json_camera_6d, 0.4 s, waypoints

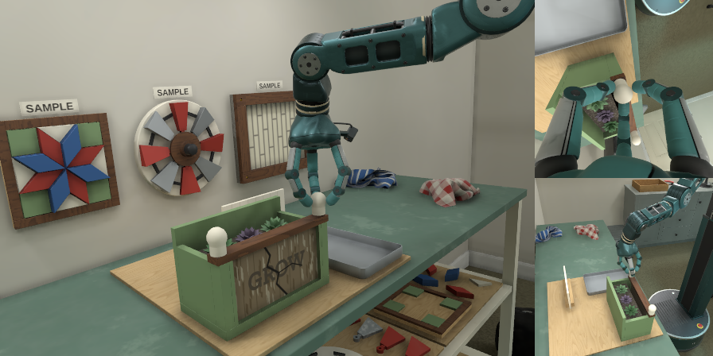R 91 35 705, 6 100 -8, 0 -8 -100, 29, tips 0 -24 153, 20 12 153, -19 11 153. Base. Camera 361, -7 -98 -21
{"arm": {"position": [0.091, 0.035, 0.705], "rotation": [0.998, -0.062, 0.001, -0.004, -0.077, -0.997], "gripper": 0.029, "thumb": [0.000, -0.024, 0.153], "index": [0.020, 0.012, 0.153], "middle": [-0.019, 0.011, 0.153]}, "base": [0.000, 0.000, 0.000]}

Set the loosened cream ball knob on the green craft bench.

{"arm": {"position": [0.091, 0.035, 0.705], "rotation": [0.578, 0.131, -0.806, -0.800, -0.107, -0.591], "gripper": 0.032, "thumb": [0.000, -0.024, 0.153], "index": [0.021, 0.012, 0.153], "middle": [-0.020, 0.011, 0.153]}, "base": [0.000, 0.000, 0.000]}
